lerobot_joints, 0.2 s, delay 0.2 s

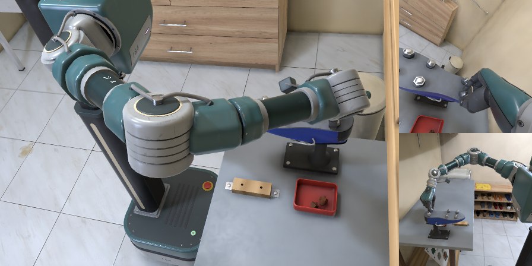R joints 105 37 -118 84 -44 47 125, 583 -62 204, 0 0 -100, 17 99 0, 8, tips 15 32 124, 15 64 126, 6 45 62, -10 43 56, -22 42 51. Torso joints 722. Base. Camera 546 -635 896, -29 55 -78, 95 28 -16
{"j1.pos": 105.5, "j2.pos": 36.8, "j3.pos": -118.3, "j4.pos": 83.8, "j5.pos": -44.3, "j6.pos": 46.9, "j7.pos": 125.4, "grip.pos": 8, "thumb_x.pos": 14.7, "thumb_y.pos": 31.6, "thumb_z.pos": 124.2, "index_x.pos": 15.3, "index_y.pos": 64.0, "index_z.pos": 125.8, "middle_x.pos": 6.3, "middle_y.pos": 44.8, "middle_z.pos": 62.4, "ring_x.pos": -10.3, "ring_y.pos": 43.1, "ring_z.pos": 56.1, "little_x.pos": -22.0, "little_y.pos": 42.0, "little_z.pos": 51.0, "t1.pos": 722.4, "forward.pos": 0.0, "left.pos": 0.0, "turn_left.pos": 0.0}

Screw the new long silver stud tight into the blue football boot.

{"j1.pos": 96.4, "j2.pos": 23.9, "j3.pos": -107.9, "j4.pos": 58.7, "j5.pos": -40.6, "j6.pos": 84.5, "j7.pos": 80.8, "grip.pos": 16, "thumb_x.pos": 15.2, "thumb_y.pos": 26.1, "thumb_z.pos": 124.2, "index_x.pos": 15.3, "index_y.pos": 67.5, "index_z.pos": 124.8, "middle_x.pos": 6.3, "middle_y.pos": 44.3, "middle_z.pos": 69.7, "ring_x.pos": -10.3, "ring_y.pos": 42.5, "ring_z.pos": 59.7, "little_x.pos": -21.6, "little_y.pos": 39.6, "little_z.pos": 55.5, "t1.pos": 722.4, "forward.pos": 0.2, "left.pos": 0.1, "turn_left.pos": 0.0}
